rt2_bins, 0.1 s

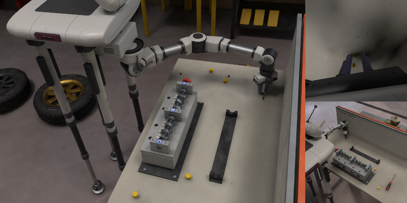R 862 224 842, -1 0 -100, 80 60 -1, 28. Base. Camera 855 -1121 1997, -32 66 -68, 93 34 -11

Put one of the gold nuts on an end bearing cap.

0 128 128 128 128 128 128 190 128 128 128
